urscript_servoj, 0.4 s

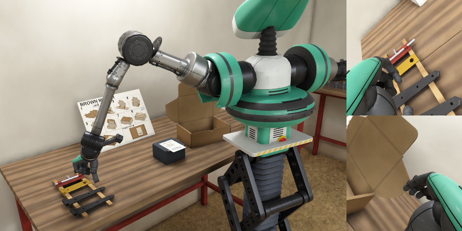R joints 33 79 -49 110 108 -19 -36, 496 -255 1045, 33 27 -90, 70 57 43, 86, tips 15 -4 124, 21 98 125, 4 97 125, -13 98 122, -28 99 105. L joints -6 123 -78 100 74 32 41, 178 641 954, -1 0 -100, -98 -21 1, 27, tips 16 -18 107, 16 -76 107, 6 -43 74, -10 -40 66, -21 -39 60. Torso joints 382. Base. Camera -859 766 1559, 86 -39 -34, -42 -91 -3
servoj([0.5803, 1.3834, -0.8534, 1.9119, 1.8785, -0.3266, -0.6270]) # right
rq_move(25) # right
set_thumb([0.015, -0.004, 0.124]) # right
set_index([0.021, 0.098, 0.125]) # right
set_middle([0.004, 0.097, 0.125]) # right
set_ring([-0.013, 0.098, 0.122]) # right
set_little([-0.028, 0.099, 0.105]) # right
servoj([-0.0983, 2.1480, -1.3543, 1.7446, 1.2914, 0.5588, 0.7137]) # left
rq_move(184) # left
set_thumb([0.016, -0.018, 0.107]) # left
set_index([0.016, -0.076, 0.107]) # left
set_middle([0.006, -0.043, 0.074]) # left
set_ring([-0.010, -0.040, 0.066]) # left
set_little([-0.021, -0.039, 0.060]) # left
set_torso([0.382])
set_base([0.000, 0.000, 0.0000])

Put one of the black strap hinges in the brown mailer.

servoj([0.5797, 1.3819, -0.8523, 1.9087, 1.8823, -0.3282, -0.6316]) # right
rq_move(26) # right
set_thumb([0.015, -0.003, 0.124]) # right
set_middle([0.005, 0.097, 0.125]) # right
set_ring([-0.013, 0.099, 0.122]) # right
set_little([-0.028, 0.098, 0.106]) # right
servoj([-0.1111, 2.0893, -1.4629, 1.6182, 1.2758, 0.6675, 0.7760]) # left
rq_move(182) # left
set_base([0.000, 0.000, 0.0001])
